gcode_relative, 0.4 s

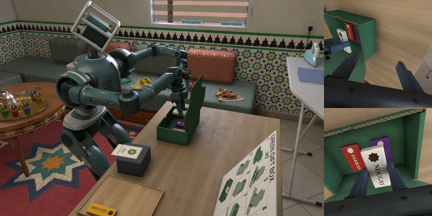R 504 35 102, 21 0 -98, 1 100 0, 39. L 453 243 143, 30 -57 -76, 21 82 -53, 80. Base. Camera 837 -1051 725, -34 82 -47, 93 37 -2

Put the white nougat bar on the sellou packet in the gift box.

T1 G91 G1 X4.9 Y11.4 Z-52.3 A0.0 B0.0 C0.0 S36.0
